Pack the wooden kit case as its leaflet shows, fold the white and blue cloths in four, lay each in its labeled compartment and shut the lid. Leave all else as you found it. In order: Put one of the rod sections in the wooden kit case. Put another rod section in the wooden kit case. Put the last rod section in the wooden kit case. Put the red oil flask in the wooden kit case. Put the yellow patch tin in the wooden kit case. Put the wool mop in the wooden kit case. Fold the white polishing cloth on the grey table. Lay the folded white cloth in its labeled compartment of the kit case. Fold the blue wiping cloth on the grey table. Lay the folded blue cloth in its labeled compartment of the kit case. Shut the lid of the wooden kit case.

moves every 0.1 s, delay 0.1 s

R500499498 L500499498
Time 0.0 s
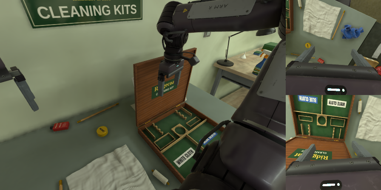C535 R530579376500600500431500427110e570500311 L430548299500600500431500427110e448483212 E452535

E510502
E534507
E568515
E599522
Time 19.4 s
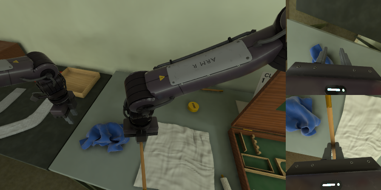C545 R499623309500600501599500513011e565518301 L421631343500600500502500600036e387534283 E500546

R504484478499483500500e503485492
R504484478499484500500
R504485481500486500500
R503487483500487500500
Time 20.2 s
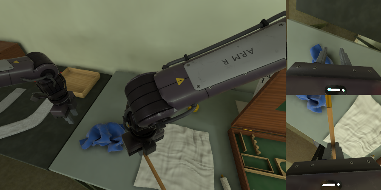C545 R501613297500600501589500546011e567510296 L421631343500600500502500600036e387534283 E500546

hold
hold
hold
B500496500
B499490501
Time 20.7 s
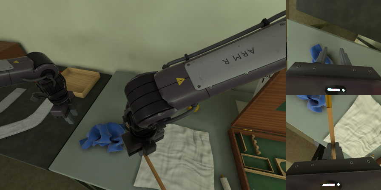C545 R501613297500600501589499546011e568510296 L421631343500600500502500600036e387534283 E500546

B498482501
L504498499500500501500 B497475501
B496468501
B496461502
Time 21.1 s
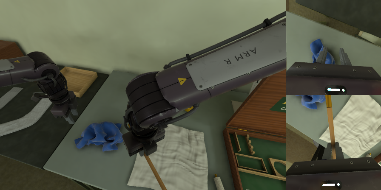C545 R501613297500600501589500546011e569510296 L422631343500600500502500600036e388534283 E500546

B496455502
B495451503
B494446503
B494441503
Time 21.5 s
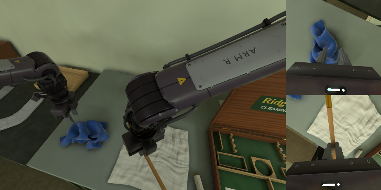C545 R501613297500600501589500546011e569510296 L421631343500600500502500600036e388534283 E500546

L501498498 B494438503
B493435503
B493432503
B493430503
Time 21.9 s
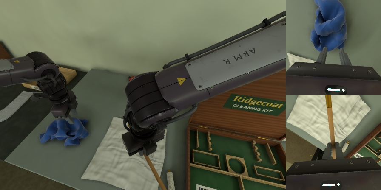C545 R501613297500600501589500546011e568510296 L421631343500600500502500600036e387534283 E500546

B493430503
B493430503
B493431504
B493432504
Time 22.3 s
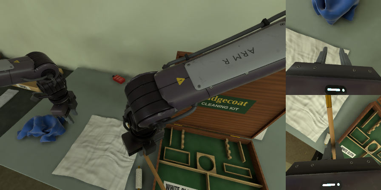C545 R500613297500600501589500546011e567510296 L421631343500600500502500600036e387534283 E500546

B493435503
B493438503
B494442503
B494446503
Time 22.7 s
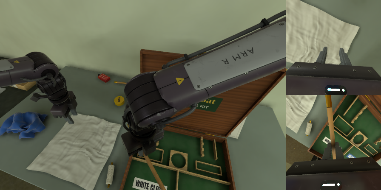C545 R500613297500600501589500546011e567510296 L420631343500600500502500600036e386534283 E500546

B495451502
B496456502
B496462502
B497469502
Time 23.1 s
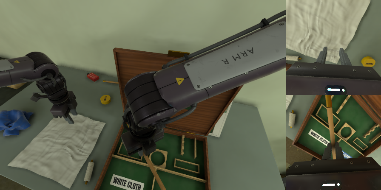C545 R500613297500600501589500546011e567510296 L420631343500600500502500600036e386534283 E500546

B497476501
B498483501
B499490500
hold
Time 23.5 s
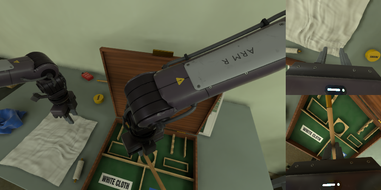C545 R500613297500600501589500546011e567510296 L420631343500600500502500600036e386534283 E500546

hold
hold
hold
hold
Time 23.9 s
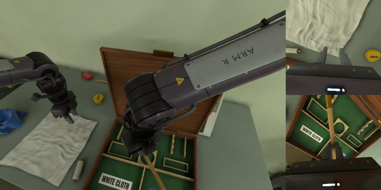C545 R501613297500600501589499546011e568510296 L421631343500600500502500600036e387534283 E500546

hold
hold
hold
hold
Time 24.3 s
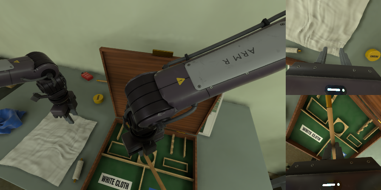C545 R501613297500600501589500546011e567510296 L421631343500600500502500600036e387534283 E500546

R501502503502497500500
R502505508504493499500
R503509514506490498500
R503512518508487497500
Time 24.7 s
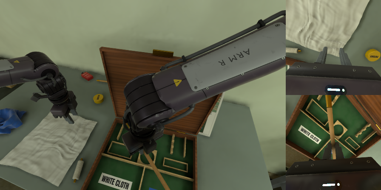C545 R501616301502600506584495554011e565509296 L421631343500600500502500600036e387534283 E500546

R502513520508485496500
R502512520508485496500
R503512520508485496500
R503512521508485495500
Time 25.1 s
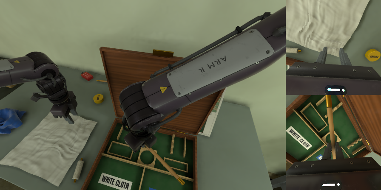C545 R502622310505598519569483571011e559510297 L421631343500600500502500600036e387534283 E500546

R503513520508485494500
R502513520508485494500
R502512520508486494500e480502500
R502512520508486493500
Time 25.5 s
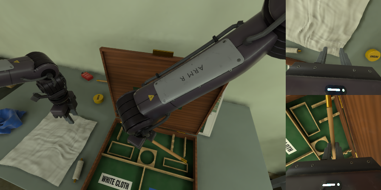C545 R503628320509594532549468581011e550511298 L421631343500600500502500600036e387534283 E500546

R503512520508486493500
R503514520507487493500e487515506
R504521520505489494500e495527514
R505527519504492495500e501536518
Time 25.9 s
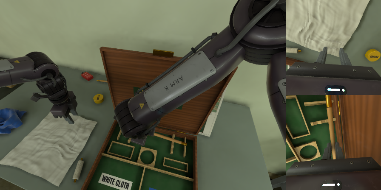C545 R504635329512590543528456585011e545517301 L421631343500600500502500600036e387534283 E500546

R504524514e505534516
R503517507501499499500e507526511
R502508502e505515506
hold
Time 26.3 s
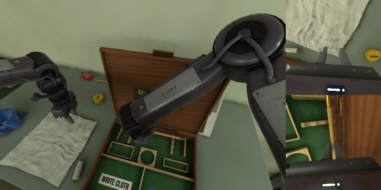C545 R505643333513588545524453585011e547528305 L421631343500600500502500600036e387534283 E500546

hold
hold
R501500499
R501502500
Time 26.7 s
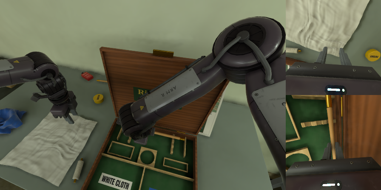C545 R505643334513588545524453585011e547528306 L421631343500600500502500600036e387534283 E500546

R501504500
R502504500
R502504500
R501504499
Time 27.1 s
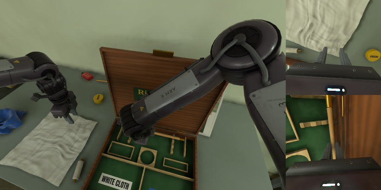C545 R505645334513588545524453585011e547530306 L421631343500600500502500600036e387534283 E500546

R501505499
R501505499
R501504499e504510503
R501504499e507512504
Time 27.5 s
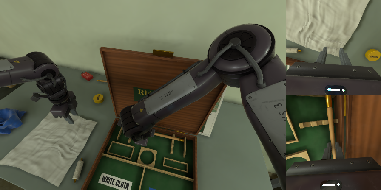C545 R505648334513588545524453585011e547532307 L421631343500600500502500600036e387534283 E500546

R501504499e504510503
Re503507502
R501499499e500501500
hold
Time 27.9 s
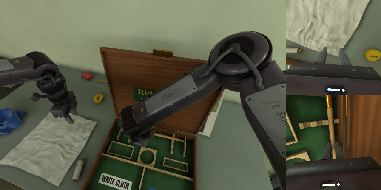C545 R505648334513588545524453585011e548534307 L421631343500600500502500600036e387534283 E500546

hold
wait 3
R501499499500500500510
R501499499500500501506
hold
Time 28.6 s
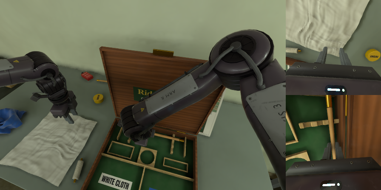C545 R505648334513588545524453585011e549534307 L421631343500600500502500600036e387534283 E500546

hold
R501499498
R500491495
R499481491
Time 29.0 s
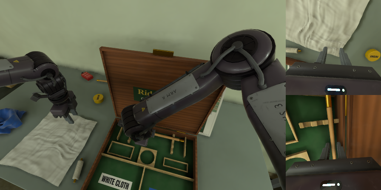C545 R505647334512588545524453585017e549533307 L421631343500600500502500600036e387534283 E500546

R504472488
R512466487499500500509
R529475485497499501500
R544488482495498502500
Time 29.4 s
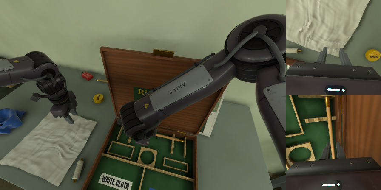C545 R508635329512589544524454586017e559524304 L421631343500600500502500600036e387534283 E500546

R551496480494498503500
R551497479494498503500
R550496478494497503500e569503477
R549496478494497503500e578518469
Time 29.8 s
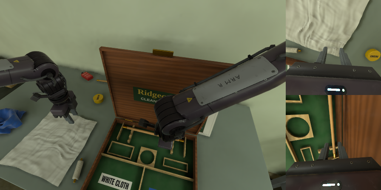C545 R529633320506593537523463590026e586521296 L421631343500600500502500600036e387534283 E500546

R551496480494498502500e576521459
R552496481494498503500e568518446
R552494484493497504500e563518433
R551493489493497505500e553527427
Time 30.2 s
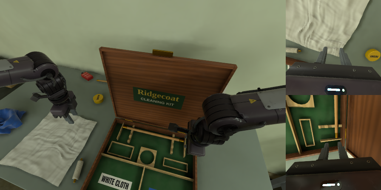C545 R552631312501596528520472594026e618530272 L421631343500600500502500600036e386534283 E500546

R548491495493497506500e540539430
R547490499492497506500e527543440
R548490505493497507500e513535456
R549489512493498507500
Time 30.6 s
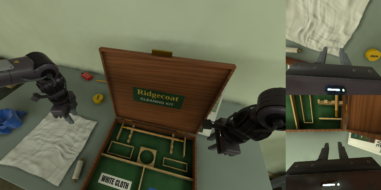C545 R573627310490598517517485597026e630548244 L420631343500600500502500600036e386534284 E500546

R547489520494499506500
R543490527497500505500
R538492534499502505500
R534494539500503504500
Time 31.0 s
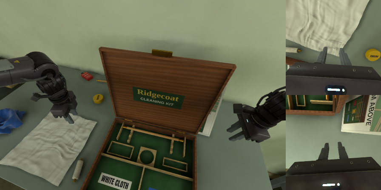C545 R593623320480597510518493598026e630548244 L420631343500600500502500600036e386534283 E500546

R530495543502504503500
R528496545503505504500
R524498547504505504500
R520501549505504504500
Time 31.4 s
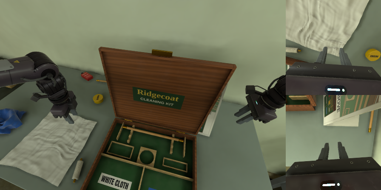C545 R606622339474595514524493597026e626542257 L420631343500600500502500600036e386534283 E500546

R514504552506504504500e482493540
R509507553507504504500
R503509550508504504500
R498511545508504504500
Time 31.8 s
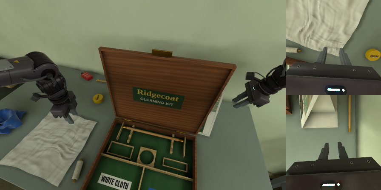C545 R612624362468592524530486594026e619542274 L420631343500600500502500600036e386534283 E500546

R497509534507503503500
R497506522505502502500
R498503511503501501500
hold
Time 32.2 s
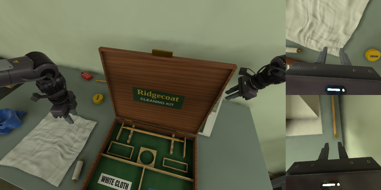C545 R612628376465588532534480592026e614545281 L420631343500600500502500600036e386534282 E500546

hold
hold
hold
hold
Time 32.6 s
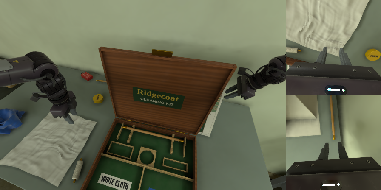C545 R612628376465588533534479592026e614546281 L420631343500600500502500600036e386534283 E500546

hold
R498498498
hold
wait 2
R495507502
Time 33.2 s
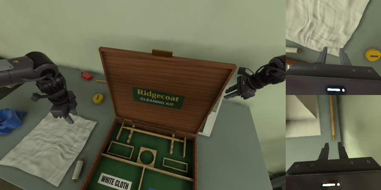C545 R611628376465588533534479592026e614545280 L420631343500600500502500600036e386534283 E500546

R491516505
R488525509
R486529511
R485529511
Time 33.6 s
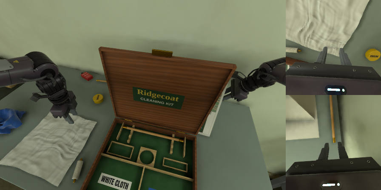C545 R607638381465588532534480592026e610551286 L420631343500600500502500600036e386534283 E500546

R487527510
R490522507
R492517505
R493513504
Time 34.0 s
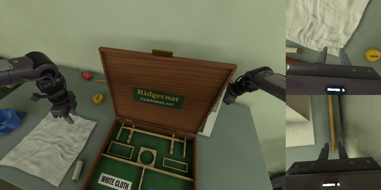C545 R602649385465588533534480592026e604558291 L420631343500600500502500600036e386534282 E500546

R494510502
R497505500
R498503499500500500481
hold
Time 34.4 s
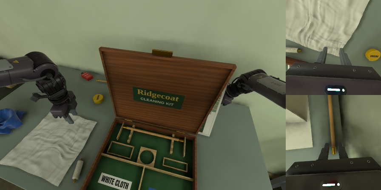C545 R601651386465588533534479592026e602560294 L421631343500600500502500600036e386534283 E500546

hold
hold
hold
hold
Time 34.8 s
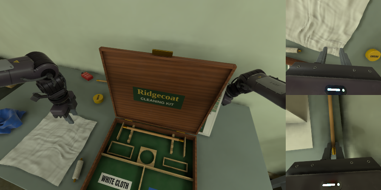C545 R601651386465588532534480592012e601560294 L421631343500600500502500600036e387534283 E500546

hold
hold
R502495497
R504489495
R506481491
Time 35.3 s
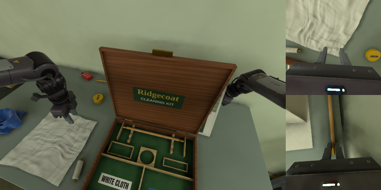C545 R601650386465588533534480592011e603558292 L420631343500600500502500600036e386534283 E500546

R508476487
R509473486
R509474486
R507479489
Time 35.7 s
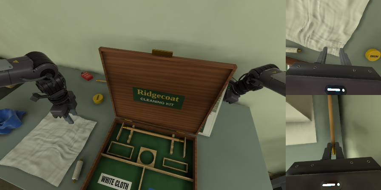C545 R605640381465588533534479592011e610551285 L420631343500600500502500600036e386534283 E500546

R505486492
R502492495
hold
hold
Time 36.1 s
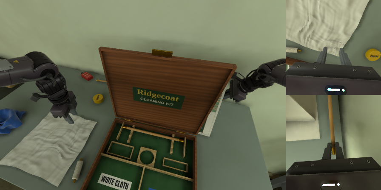C545 R607635378465588533534480592011e612549283 L420631343500600500502500600036e386534283 E500546

hold
R509498495500501501500
R520496490499502501500
R532494483498502501500
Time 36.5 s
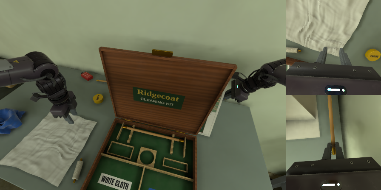C545 R612635376465588532536481591011e613549282 L420631343500600500502500600036e386534282 E500546

R539493478497503501500
R542493472496506501500
R540493467495508501500
R535492463493510502500
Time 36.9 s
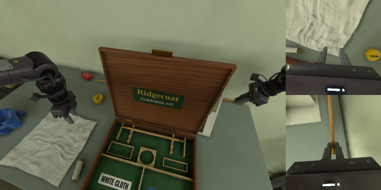C545 R629632365466589530543487589011e617547277 L420631343500600500502500600036e386534283 E500546

R529492460492512502500
R522493461492512502500
R516495465493511502500
R510496475494509502500
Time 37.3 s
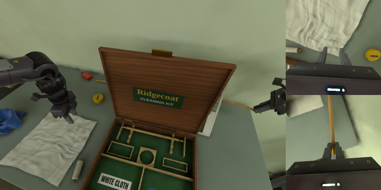C545 R640630349468591525559498581011e623545267 L420631343500600500502500600036e386534283 E500546

R506497484496506501500
R502498492
hold
hold
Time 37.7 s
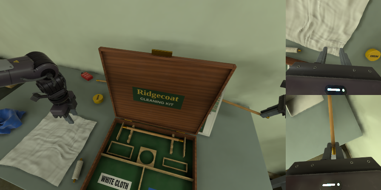C545 R642629345468592524563502578011e624545265 L420631343500600500502500600036e386534283 E500546

hold
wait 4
R498498498 B500502498
B499507491
B497515482
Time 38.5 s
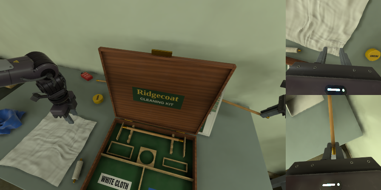C545 R641629345468592524563502578011e623545264 L420631343500600500502500600036e385534283 E500546

R498497498 B495524472
B495531464
B494538455
B493545447
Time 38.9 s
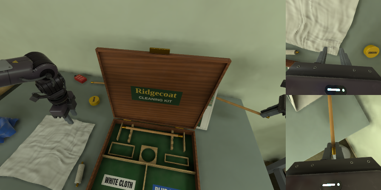C545 R641629345468592524563501578011e623544264 L420631343500600500502500600036e385534283 E500546

B493550440
B493555435
B492559430
B492563426
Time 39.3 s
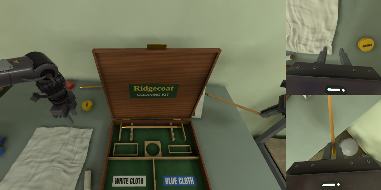C545 R641629345468592524563502578011e623545265 L420631343500600500502500600036e385534283 E500546

B492565422
B492567421
B491567421
B491567421
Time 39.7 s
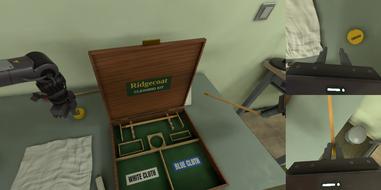C545 R642629345468592524563502578011e623545265 L420631343500600500502500600036e386534283 E500546

B492565422
B493562426
B492558430
B492554435
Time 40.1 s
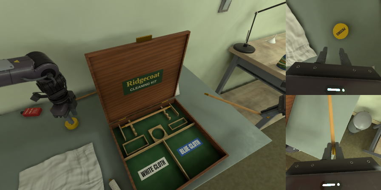C545 R642629345468592524563501578011e624545265 L421631344500600500502500600036e387534284 E500546

B493550441
B494544448
B494537456
B495530464
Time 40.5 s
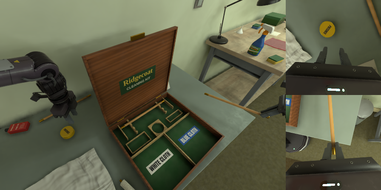C545 R642629345469592524563501578011e624545265 L421631343500600500502500600036e387534283 E500546

B496523473
B497515482
B499507491
hold
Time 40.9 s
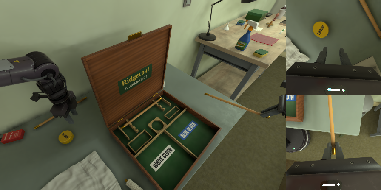C545 R642629345469592524563501578011e624545265 L421631343500600500502500600036e387534283 E500546

hold
hold
hold
hold
